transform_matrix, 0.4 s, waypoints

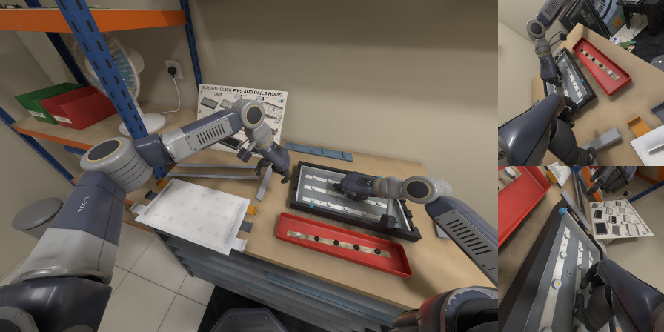R 485 -371 17, 33 -16 -93, 64 76 9, 3, tips 18 33 106, 18 59 108, 6 45 65, -10 43 57, -22 41 52. L 499 -91 108, 19 12 -98, 29 94 17, 47, tips 15 -4 123, 15 -90 124, 6 -44 74, -10 -40 66, -21 -39 59. Base. Camera 116 -4 515, 73 -2 -68, -3 -100 0
right matrix: -0.694 0.639 0.332 0.485 0.625 0.763 -0.165 -0.371 -0.358 0.093 -0.929 0.017; gripper: 0.003; thumb: 0.018 0.033 0.106; index: 0.018 0.059 0.108; middle: 0.006 0.045 0.065; ring: -0.010 0.043 0.057; little: -0.022 0.041 0.052
left matrix: -0.938 0.291 0.188 0.499 0.316 0.941 0.119 -0.091 -0.142 0.171 -0.975 0.108; gripper: 0.047; thumb: 0.015 -0.004 0.123; index: 0.015 -0.090 0.124; middle: 0.006 -0.044 0.074; ring: -0.010 -0.040 0.066; little: -0.021 -0.039 0.059
base: 0.000 0.000 0.000

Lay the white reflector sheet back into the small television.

right matrix: -0.694 0.639 0.332 0.485 0.625 0.763 -0.165 -0.372 -0.359 0.093 -0.929 0.016; gripper: 0.011; thumb: 0.018 0.029 0.106; index: 0.017 0.066 0.108; middle: 0.006 0.044 0.071; ring: -0.010 0.041 0.061; little: -0.022 0.040 0.055
left matrix: -0.938 0.292 0.187 0.499 0.316 0.941 0.118 -0.091 -0.142 0.170 -0.975 0.108; thumb: 0.015 -0.005 0.123
